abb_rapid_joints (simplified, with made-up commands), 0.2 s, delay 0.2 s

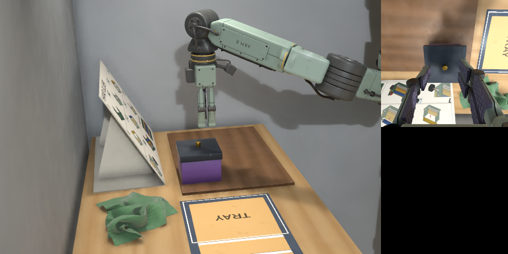R joints -50 106 76 77 77 107 142, 784 88 176, 0 0 -100, -11 99 0, 52. Torso joints 583. Base. Camera 835 1383 620, -1 -94 -34, -100 2 -4
MoveAbsJ [-49.6,106.1,75.9,77.5,76.8,106.6,142.0], v10, fine, tool0;
g_MoveTo 52.0;
Set_torso [583.3];
Set_base [0.0,0.0,0.0];

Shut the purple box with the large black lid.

MoveAbsJ [-52.2,108.6,72.5,80.8,73.2,109.4,139.2], v80, fine, tool0;
g_MoveTo 109.8;
Set_base [-0.2,0.0,0.0];
